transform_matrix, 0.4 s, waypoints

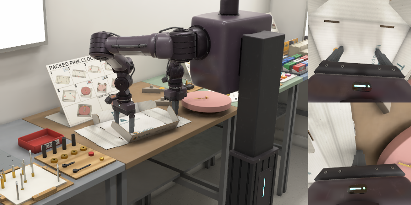R 458 -147 12, 0 -3 -100, -4 -100 3, 0. L 474 161 15, 0 0 -100, 100 -4 0, 100. Base. Camera -1014 1342 802, 70 -64 -33, -67 -74 1
right matrix: 0.999 -0.038 0.000 0.458 -0.038 -0.999 -0.028 -0.147 0.001 0.028 -1.000 0.012; gripper: 0.000
left matrix: 0.042 0.999 0.001 0.474 0.999 -0.042 0.002 0.161 0.002 0.001 -1.000 0.015; gripper: 0.100
base: 0.000 0.000 0.000

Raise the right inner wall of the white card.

right matrix: 0.999 -0.037 0.000 0.459 -0.037 -0.999 -0.036 -0.143 0.001 0.036 -0.999 0.015
left matrix: 0.043 0.999 -0.001 0.475 0.999 -0.043 0.000 0.164 0.000 -0.001 -1.000 0.014
base: 0.000 0.000 0.002
